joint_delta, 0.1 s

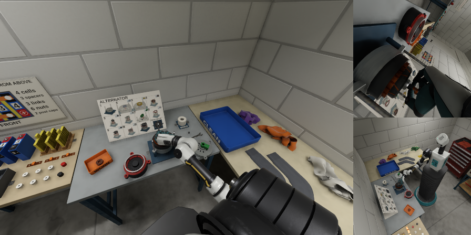R joints -7 20 111 46 -27 -115, 529 -289 159, 94 -31 -16, 30 95 -12, 0, tips 21 36 105, 19 58 108, 6 45 62, -10 43 56, -22 42 51. Torso joints 443. Base. Head -37 41. Camera 61 -56 733, 60 -45 -66, -60 -80 0

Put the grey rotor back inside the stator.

R500499497502500498499t498524483i506474479m500500500r500500500l500500500 B500500500
